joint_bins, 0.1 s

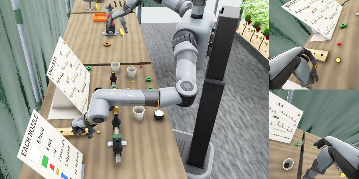R joints 88 51 -56 107 -112 94 -109, 505 3 1119, 0 0 -100, 100 0 0, 96, tips 17 -13 122, 29 106 123, 6 107 125, -18 107 121. L joints -31 70 34 87 97 -62 -40, 376 673 899, 0 1 -100, -98 20 0, 3, tips 17 -32 107, 25 -57 109, 6 -44 65, -13 -41 59. Torso joints 642. Base. Camera -94 1361 1716, 27 -77 -57, -94 -35 2

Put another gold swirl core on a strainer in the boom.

128 128 128 128 128 128 128 255 128 128 128 128 128 128 128 128 128 128 128 128 118 123 141 140 132 118 121 0 128 128 128 128 128 128 128 128 128 128 128 128 128 128 128 128
